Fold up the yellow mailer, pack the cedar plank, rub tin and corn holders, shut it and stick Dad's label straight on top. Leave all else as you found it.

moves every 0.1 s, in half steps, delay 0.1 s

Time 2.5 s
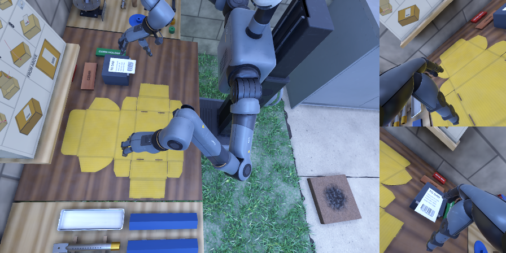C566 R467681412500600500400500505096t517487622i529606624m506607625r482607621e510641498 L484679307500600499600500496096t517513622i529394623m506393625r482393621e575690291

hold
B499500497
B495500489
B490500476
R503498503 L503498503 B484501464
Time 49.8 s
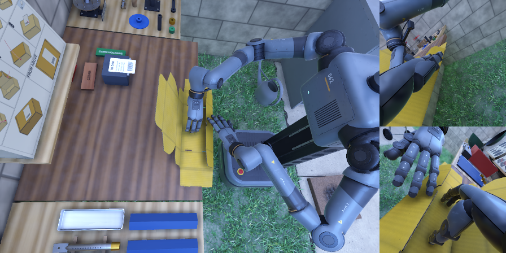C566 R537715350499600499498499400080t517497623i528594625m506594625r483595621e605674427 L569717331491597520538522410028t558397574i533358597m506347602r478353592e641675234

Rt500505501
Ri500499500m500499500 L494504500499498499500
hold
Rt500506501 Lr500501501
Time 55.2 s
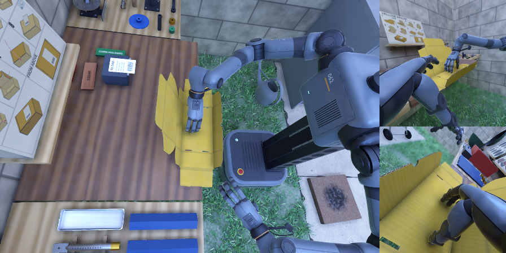C566 R537715350499600500498500400081t516497623i528594625m506594624r483595621e605674427 L577697271507569572578541453096t517535608i532373608m506371610r480371606e675656221

L420510515512470481500t500489507i499512509m500512509r501512509
L419510516510468482500t500489505i498514509m500513508r501512508e456496494
L420508517509468480500i498514508m500513507r501512507
L422508516511470479500i498514506m500512505r501512505
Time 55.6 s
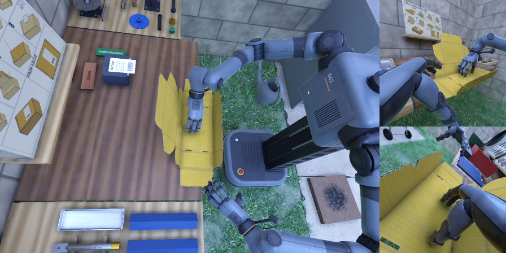C566 R537715350499600500498500400081t516497623i528594625m506594624r483595621e605673427 L560699274500562579592531475096t517521618i530387620m506387621r481386617e665655220

L422510516512470481500t500497501i499514503m500512502r501512503
L420510517510468482500t500497501i499510501m500511500r501511501
L419510519509468480500t500496502i499510500m500512500r501512500
L420508517509468480500t499492503i499511500m500512500r501511500
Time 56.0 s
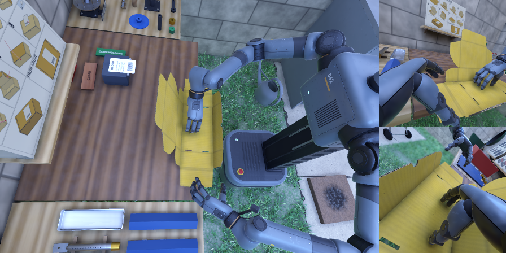C566 R537715350499600500498500400081t516497623i528594625m506594624r483595621e605673427 L546700277492556582598520496096t517516620i528403625m506400624r483399621e656655220

L423508518509470480500t499489503i500505500m500511500r501511500
L426510518508472482500t499489502i500504500m500505500r500505500
L417510517506476486500t500491501i500503500m500503500r500504500
L409510514505482490500t500490500r500502500
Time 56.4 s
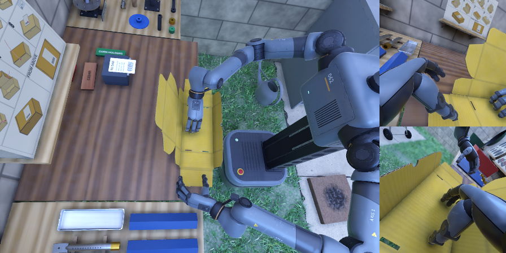C566 R537715350499600500498500400081t516497623i528594625m506594624r483595621e605673427 L527702281481552583598503520075t517504624i527412625m506413624r484412621e635643222

L406512511t500496500i500500499
L406514511t500491501i500505500m500504500
L406516511t500499500i500501500m500501500
L413512510500498500500t500496500
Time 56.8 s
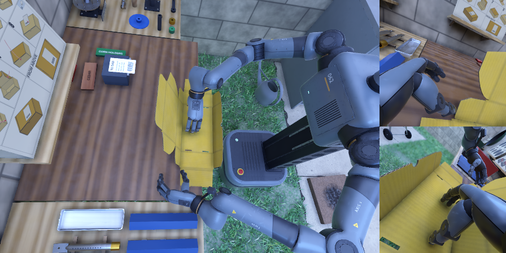C566 R537715350499600500498500400081t516497623i528594625m506594624r483595621e605673427 L507704284478551583597500526064t517496624i527416625m506415625r484414621e620650231

L449510507i500498500
Lt500497500
L494504500t500492500i500505500m500503500
Lt501482499i499511500m500505500
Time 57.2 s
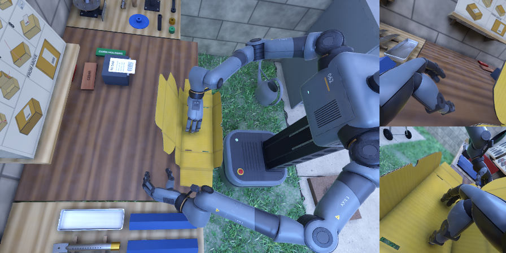C566 R537715350499600500498500400081t516497623i528594625m506594624r483595621e605673427 L498705285477551583597500526062t517493624i527415625m506415624r484414621e615653236

Lt500499500i500501500m500501500
L498502507t500505500i500495500m500497500
L498502530504506502500
L498504554510512502500
